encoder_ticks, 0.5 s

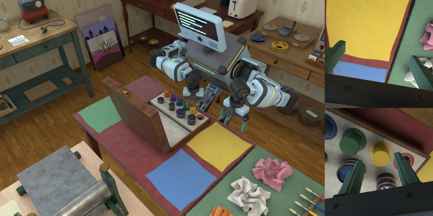R joints 139 -6 -86 85 103 -93 54, 427 122 87, 0 1 -100, -62 79 0, 52. L joints 153 66 -88 95 104 -115 30, 481 420 203, 1 -1 -100, 5 100 0, 110. Torso joints 260. Base. Camera 1316 864 1126, -49 -56 -67, -72 69 -4
3629,1980,1064,3017,3215,994,2660,52,3789,2798,1048,3130,3236,740,2385,110,260,0,0,2048

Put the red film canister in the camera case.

3639,2142,1077,3111,3232,966,2633,52,3787,2800,1046,3131,3235,742,2385,110,262,0,0,2048
